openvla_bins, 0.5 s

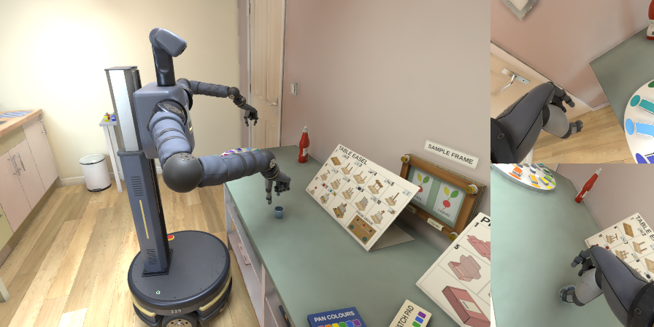R 112 127 1034, 2 91 41, 56 -34 75, 34, tips 15 13 124, 15 80 125, 7 44 74, -10 40 66, -22 39 60. L 37 -247 1678, 2 91 41, -90 19 -38, 19, tips 16 -23 125, 15 -70 126, 7 -43 74, -10 -40 66, -21 -39 60. Base. Camera 604, -2 -91 -41

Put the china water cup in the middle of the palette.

138 143 107 130 136 132 92 128 128 128 128 128 128 128 128 128 128 128 128 128 128 128 128 128 128 128 128 128 51 128 128 128 128 128 128 128 128 128 128 128 128 128 128 128 128 128 128
